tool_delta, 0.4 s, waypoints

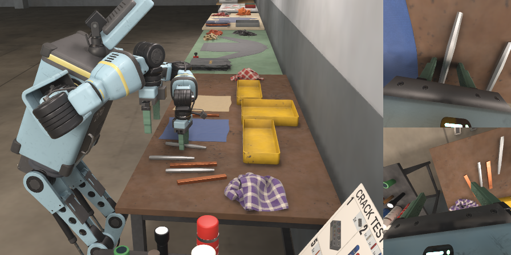R -126 432 1141, 0 100 0, 13 0 99, 110. L -42 688 1544, 0 100 0, -29 0 -96, 50. Base. Camera 701, -1 37 93, 100 1 0

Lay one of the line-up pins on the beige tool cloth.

L500499502 B500500500
